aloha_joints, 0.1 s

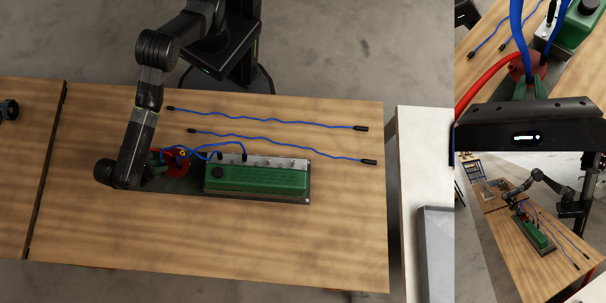R joints -19 61 44 24 105 -140, 600 213 139, -56 23 -79, 37 93 1, 14. Torso joints 466. Base. Camera 759 653 1434, -24 -21 -95, -59 81 -4
[-0.325, 1.059, 0.760, 0.421, 1.825, -2.442, 0.13, 0.466, 0.000, 0.000, 0.000]

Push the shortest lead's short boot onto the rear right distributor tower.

[-0.324, 1.060, 0.754, 0.423, 1.833, -2.440, 0.26, 0.466, 0.000, 0.000, 0.000]
